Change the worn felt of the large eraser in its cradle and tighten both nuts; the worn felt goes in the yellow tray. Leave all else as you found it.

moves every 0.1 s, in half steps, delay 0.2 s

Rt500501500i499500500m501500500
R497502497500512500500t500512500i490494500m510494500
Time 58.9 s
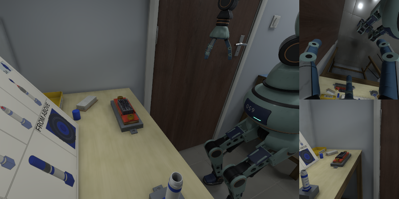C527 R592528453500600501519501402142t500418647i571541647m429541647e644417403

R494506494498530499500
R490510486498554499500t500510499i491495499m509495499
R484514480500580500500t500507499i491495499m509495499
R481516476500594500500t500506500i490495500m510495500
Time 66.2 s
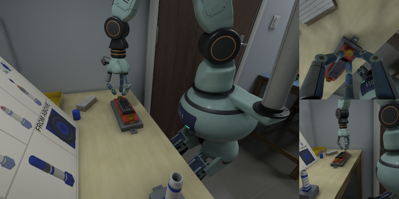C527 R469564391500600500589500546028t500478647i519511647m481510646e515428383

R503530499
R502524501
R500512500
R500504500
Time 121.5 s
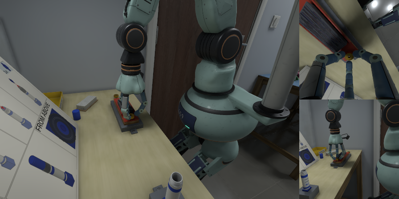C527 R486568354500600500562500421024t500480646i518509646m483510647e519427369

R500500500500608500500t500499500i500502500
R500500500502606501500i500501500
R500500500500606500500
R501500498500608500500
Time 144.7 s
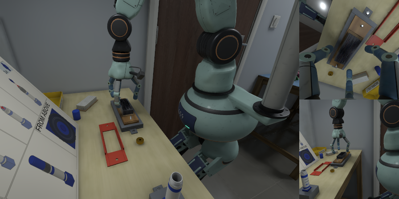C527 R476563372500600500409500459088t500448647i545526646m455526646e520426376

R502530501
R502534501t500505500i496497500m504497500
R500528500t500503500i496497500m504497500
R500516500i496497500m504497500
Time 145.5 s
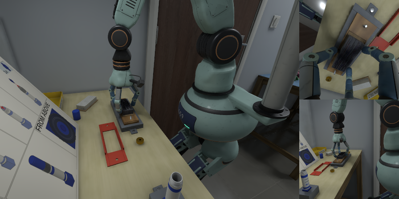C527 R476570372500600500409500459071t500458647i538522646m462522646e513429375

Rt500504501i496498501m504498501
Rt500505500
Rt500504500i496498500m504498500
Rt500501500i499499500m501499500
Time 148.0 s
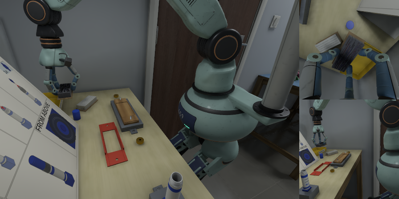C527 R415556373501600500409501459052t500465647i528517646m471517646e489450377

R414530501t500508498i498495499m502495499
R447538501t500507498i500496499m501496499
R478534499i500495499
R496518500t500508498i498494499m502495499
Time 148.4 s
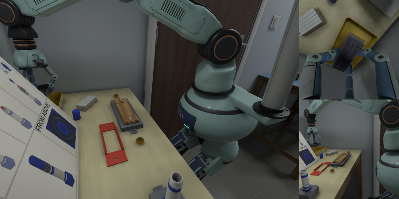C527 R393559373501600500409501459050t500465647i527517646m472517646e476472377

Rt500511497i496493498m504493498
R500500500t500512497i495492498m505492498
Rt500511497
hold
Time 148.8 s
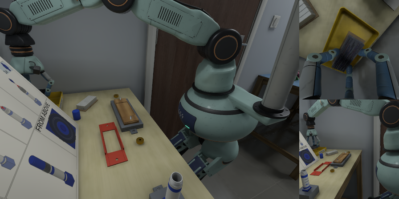C527 R391564373500600500409500459050t500465647i528517646m472517646e474478377

Rt500510497i497493498m503493498
R500502500i498494499m502493499
R502514505
R505528509i498493499
R503540508m503493498
R501548503
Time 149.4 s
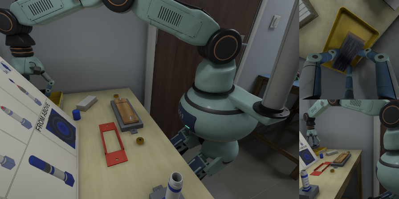C527 R391565374500600500409500459050t500465647i528516646m472516646e474478377

R500540500
R500524500
R500512500
Rt500511497
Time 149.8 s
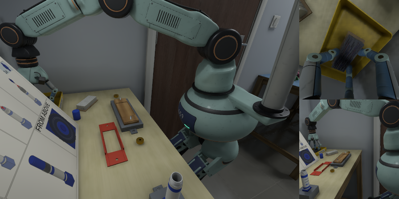C527 R391574375500600500409500459050t500465647i528516646m472516646e473481378

Ri497493498
Rt500512497m503492498
Rt500509498i497495499m503495499
R500500500t500503500i499498500m501498500
R500498500t500499500i501501500m499501500
Rt500497500i503501500m497501500
R500496500t500495500i505502500m495502500
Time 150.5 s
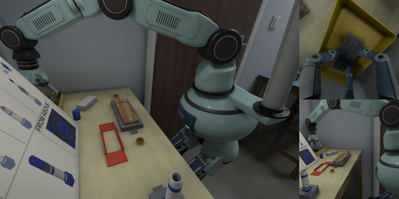C527 R391576375500600500409500459051t500464647i528516646m472516646e472482378

R500480500t500494499i508504500m492504500
R504462502500502500500t500496499
R516438507500508500500t500499499
R534422513500514500500t500501500
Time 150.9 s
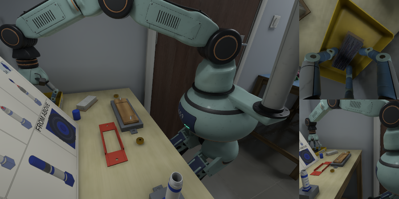C527 R391574375500600500409500459061t500459647i533519646m468519646e473481378

R567442526500528500500m499500501
R597476537500542500500
R610496543499548497500
R609502544499548497500
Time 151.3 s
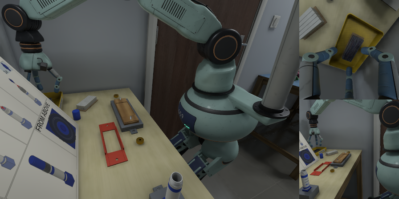C527 R397561377499600500406499467068t500458646i536521646m464521646e480464379

R600516540501544498500
R587530535501538498500
R555538520501522498500
R521536507501508498500
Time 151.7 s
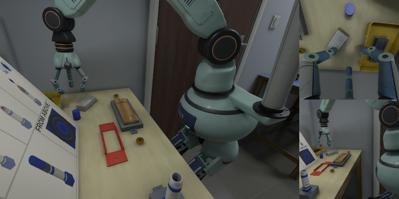C527 R423562387499600500400499505068t500458646i537521646m463521647e492446382

R504524502
hold
hold
hold
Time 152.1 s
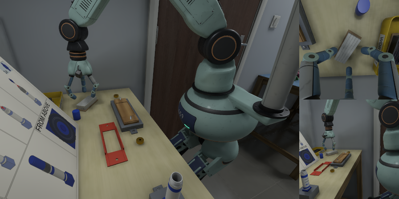C527 R430568389499600500401499516068t500458646i537521646m463521647e493446383

R500500500
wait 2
R501508498
R501518498
R500528500
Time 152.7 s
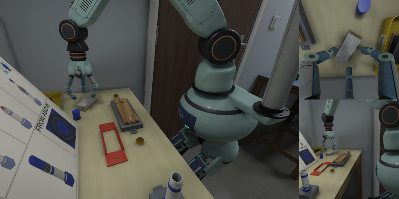C527 R430569390500600500401500515068t500458646i537521646m463521647e493446383

R500532500
R500528500
R500520500
R500512500
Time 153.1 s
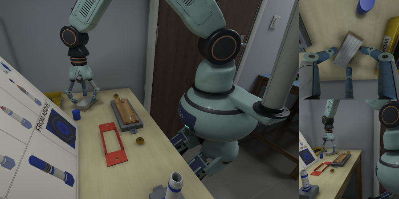C527 R430574389500600500401500515068t500458646i537521646m463521647e490449383

hold
hold
hold
Rt500505500i496498500m505497499
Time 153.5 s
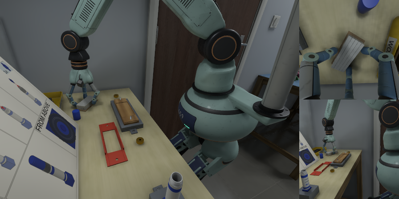C527 R430577389500600500401500515068t500458646i537521646m463521647e489451383

hold
Rm505498500
Rt500504500i496498500m504498500
Rt500504500i496498500
Rt500501500i499500500m500499500
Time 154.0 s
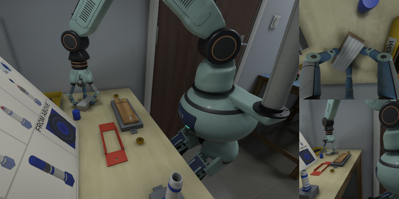C527 R430577389500600500401500515058t500464646i533519646m469518646e489450383

Rt500503499i497498499m504497499
Rt500506498i493495498m509495497
Rt500509497i490493497m512493496
Rt500508498i492494498m509494497
R500492500t500510498m508492498
R500480500
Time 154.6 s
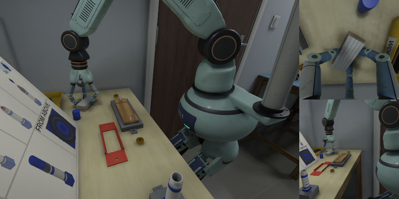C527 R430577389500600500401500515050t500465646i528517645m473518645e489450383

R503460497500498500500m507491498
R511436496498496499500
R531426490498490499500
R557434480501480498500
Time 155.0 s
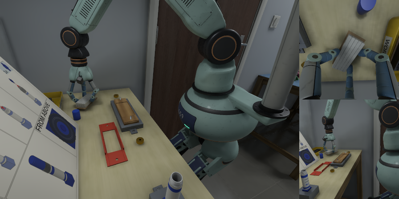C527 R430573389499600500401499515050t500465646i527516645m473518646e491448383

R578454471501472498500
R592476466500468500500t500509498i496495499m506491497
R597492464500466500500
R601498464501464498500
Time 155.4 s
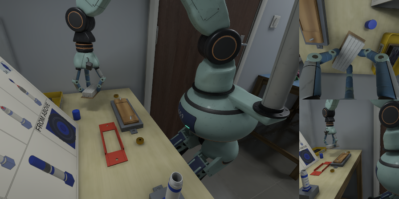C527 R442559385500600500400500501050t500465646i527517645m473517646e504436381

R599500465501466498500t500509498i498495499m505492498
R599500465499466497500t500508498i499496499
R581516470499472497500i500496499m504493498
R552542482499482497500t500508498i500497500
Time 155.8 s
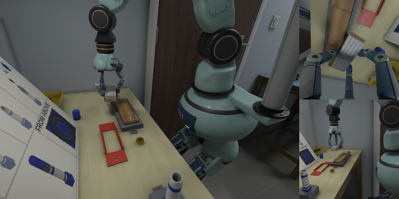C527 R463558377499600500403499475050t500465647i527516646m472516646e517427378

R523550493499492497500
R508542497t500509497i498496499m505492498
R503524499500500500500
R500510500
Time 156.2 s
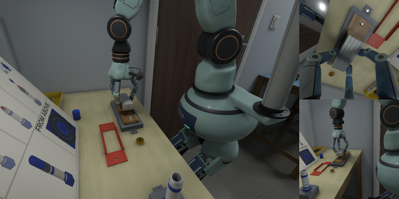C527 R475564373500600500408500462051t500464647i528516646m472516646e518427376

Rt500510497i498495499
Rt500511497i498494499m506491497
hold
hold
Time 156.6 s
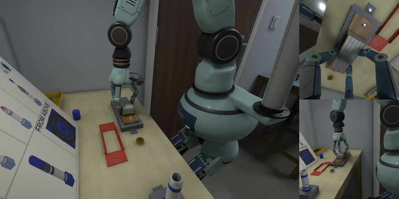C527 R476568373500600500408500461050t500465646i527516646m472516646e515428376

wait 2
R500502500
R501502498500498500500
R501502498
R500502500
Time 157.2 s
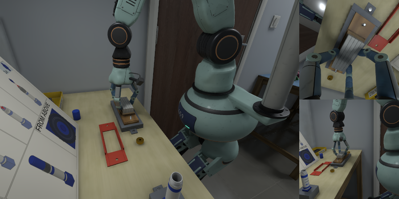C527 R476568373500600500408500461050t500464646i527515646m472516646e515428376

R500504500
R500506500
R500506500
R500506500
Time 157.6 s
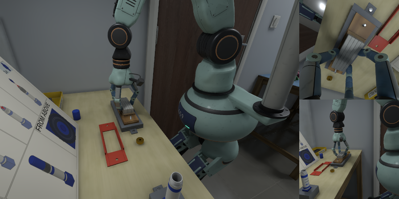C527 R476569372500600500408500460050t500464646i527515646m472516646e514429376

R500506500
hold
R500504500
hold
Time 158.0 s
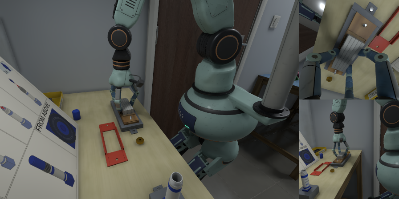C527 R476570373500600500408500460050t500465646i527516646m472516646e513429376

hold
hold
Ri499493499
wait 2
R500498500
R500494500
R499494502499498502500
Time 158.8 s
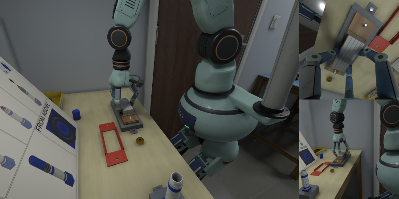C527 R476570373501600500408501460050t500465646i528516646m472516646e513430376

R500492504499494502500
hold
R499498502
hold
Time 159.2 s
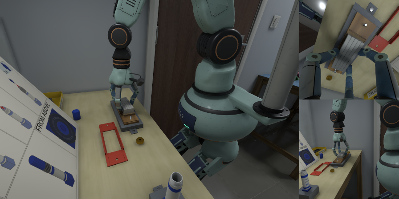C527 R476569373500600500409500459050t500464646i528515646m473516646e515429376

hold
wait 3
R499500497501504498500
R500500496501506498500
R500500496500504500500
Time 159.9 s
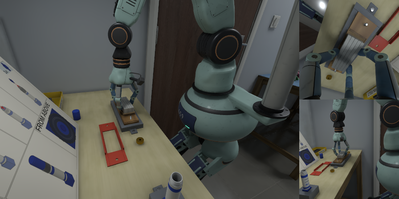C527 R475569373500600500409500458050t500464646i528515646m473516646e515429376

R501502498
R500504500
R500504500
R500506500
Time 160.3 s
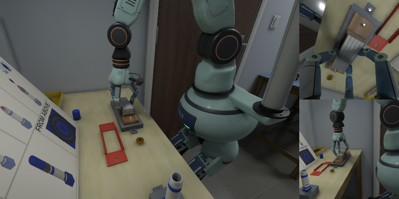C527 R475569372500600500408500461050t500464646i528515646m473516646e514429376

R500506500
R500506500
R500504500
hold
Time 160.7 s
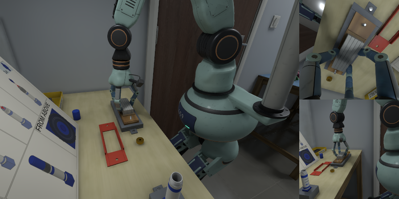C527 R475570372500600500408500461050t500464646i528515646m473516646e513429376

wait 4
Rt500506499i499497500m503496499
Rt500501500i499500500m501500500
Rt500498500i502501500m498501500
Rt500496500i504502500m496501500
Rt500490500i512506500m489505500
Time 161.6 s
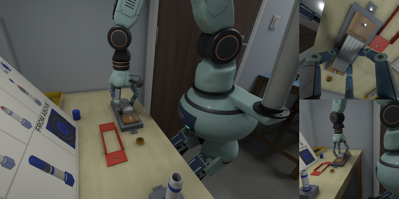C527 R475570372500600500408500461051t500463647i528516646m472517646e513430376

Rt500482499i518510500m482510500
Rt500487500i514509500m485508500
Rt500494500m491505500
Ri503502500
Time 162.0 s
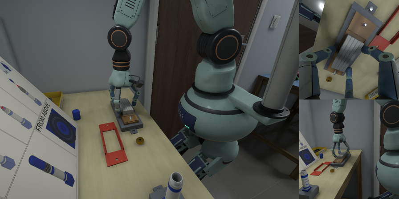C527 R475570372500600500408500461074t500453647i538521646m463522646e513430376

hold
R500492500
R500478500
R498462486
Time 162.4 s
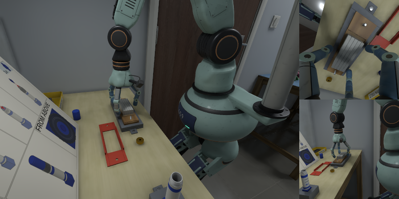C527 R475570372500600500408500461091t500447647i546526646m454527646e513430376

R496450461
R492458431
R487480407500498500500
R485496392
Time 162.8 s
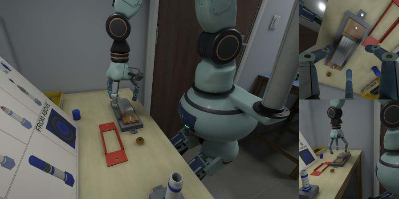C527 R475563369500600500408500461091t500447647i546526646m454527646e519426375

R485500386498498499500
R487514396498498499500
R490536410
R492546435498498499500
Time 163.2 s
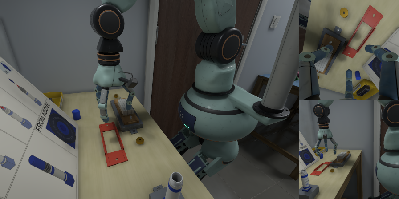C527 R472560346500600500408500460091t500447647i546526646m454527646e519428368

R497544468
R500530491
R500514500
hold
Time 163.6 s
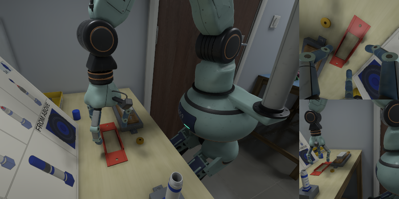C527 R470569332501600500409501458091t500447647i546526646m454527646e511435359

hold
hold
hold
R500508500
R500520500
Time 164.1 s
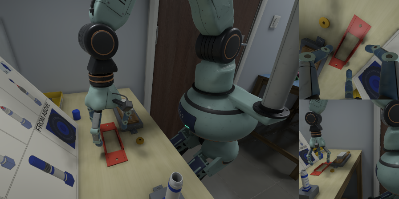C527 R470570332500600500409500459091t500447647i546526646m454527646e510435359

R500530500
R500534500
R500530500
R500520500
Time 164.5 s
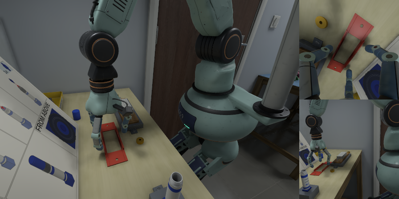C527 R470574332500600500409500458091t500447647i546526646m454527646e508437357

R500510500
hold
hold
Rt500505500i495498500m505497500
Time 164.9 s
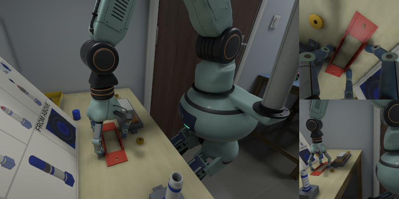C527 R470579332500600500409500458091t500447647i546526646m454527646e505440356

hold
Rt500505500i495497500
Rt500505500i496497500m504498500
Rt500505500i496497500m504498500
Rt500502500
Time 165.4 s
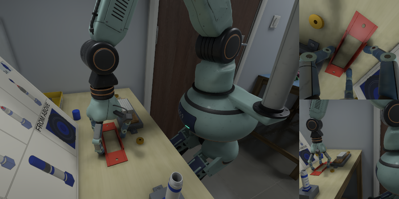C527 R470579332500600500409500458081t500451647i542524646m458524646e505440356

Rt500505499i493496499m507496499
Rt500509498i489493498m511493498
R500498500
R500486500t500512498i491492498m508492498
R499468502t500510499i497494500m502493500
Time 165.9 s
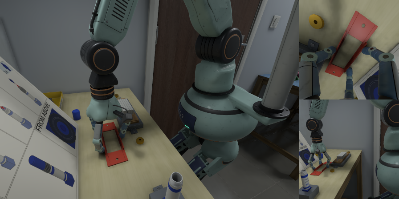C527 R470579332500600500409500458071t500454646i536522646m464522646e505440356

R501442512t500508499i502495500m498495500
R504424526t500506500i504496501m496496501
R508430556i504497500m496497500
R512450586500498500500t500505499m496498500
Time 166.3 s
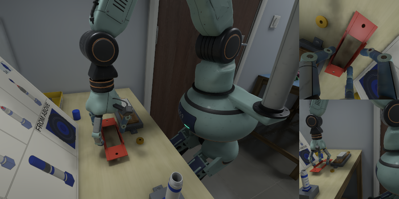C527 R470572333500600500409500459066t500454646i532521646m468521646e509436359

R513476604t500505499i504498500m496499500
R515492614
R515504609503498499500t500506500i502497500m498497500
R513510598t500510499i497494499m503493499
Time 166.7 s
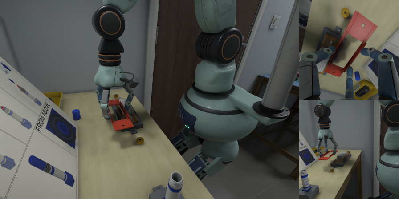C527 R472560350500600499409499458070t500453646i534522646m465522646e519427369

R507520567t500512498i493492498m507491498
R503526532
R501520512t500509498i497493499m503493499
R501508503t500508499i499495500m501494500
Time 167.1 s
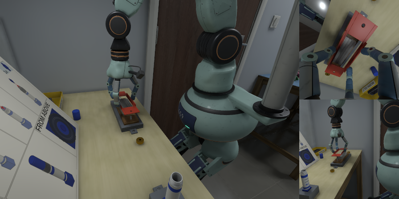C527 R475562370500600499410500457069t500454647i535521646m465522646e520426376

Rt500507499i501495500m500495500
Rt500508499i500495500
Rt500509499i499494499m501494499
Ri498494499m502493499
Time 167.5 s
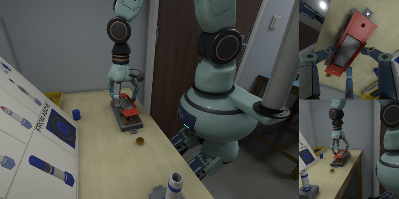C527 R475565371500600500410500457070t500454646i535521646m465521646e518427376

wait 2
R499502502500502500500t500510499i498493500
R498504504500506500500
R498506504
R499510502
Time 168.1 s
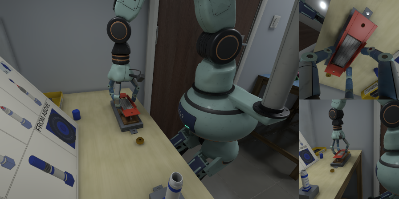C527 R475565371500600500410500457070t500453647i535521646m464521646e518427376

R500512500500502500500t500509499i499495499
R500514500i500495499m501495500
R500514500
R500514500
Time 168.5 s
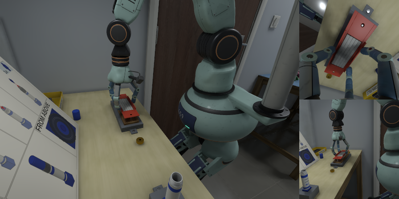C527 R475567372500600500409500459070t500453647i535520647m464521646e516428376

R500514500i499495499m502494499
R500512500
R500508500
Rt500510499i499494500
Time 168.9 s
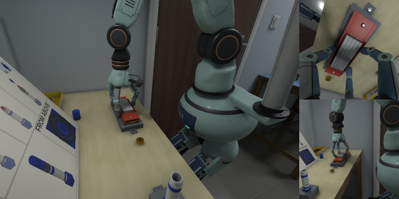C527 R475570372500600500408500460070t500453647i535521646m464521646e513430375

Ri498494499
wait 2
Rt500505500i499497500m501497500
Rt500501500i500500501m501500500
Rt500498500i502501500m498501500
Rt500496500i504502500m496502500
Rt500494500i509504500m491504500
Ri508504500m491504500
